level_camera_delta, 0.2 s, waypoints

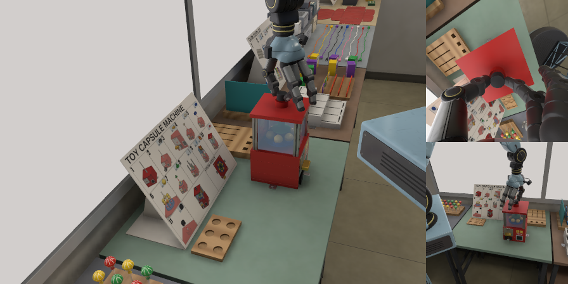R 174 490 1072, 0 100 0, 60 0 -80, 25, tips 0 -25 175, 30 94 176, 0 24 178, -30 103 173. Camera 785, -3 52 85, 100 7 0

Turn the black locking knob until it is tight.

R500498500500499500485t500513495i500500500m500478491r500500500
